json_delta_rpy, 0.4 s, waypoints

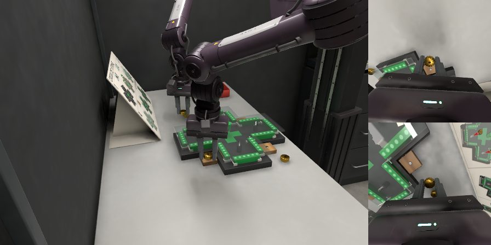R 398 -264 63, 0 0 -100, 77 -64 0, 26. L 458 65 71, 0 0 -100, 81 -59 0, 26. Base. Camera 747 624 511, -32 -82 -46, -92 39 -6

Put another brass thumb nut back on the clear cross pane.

{"right": {"position": {"x": -56.8, "y": 40.7, "z": 24.9}, "rotation": {"roll": 0.0, "pitch": 0.2, "yaw": 31.1}, "grip": 0.13}, "left": {"position": {"x": -62.1, "y": -14.8, "z": 17.2}, "rotation": {"roll": 0.1, "pitch": -0.1, "yaw": 41.1}, "grip": 0.13}, "base": {"forward": 0.0, "left": -0.1, "turn_left": 0.0}}
